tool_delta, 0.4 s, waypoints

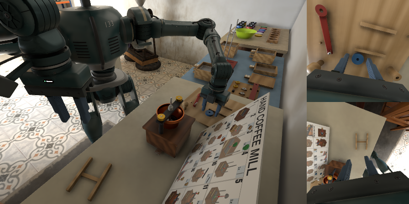R -181 240 255, -1 100 0, -100 -1 9, 40. L 259 485 545, 0 100 1, 76 1 -65, 53. Base. Camera 512, -1 62 79, 100 2 0

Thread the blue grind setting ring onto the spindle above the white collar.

R500500500 L500500504500500500460
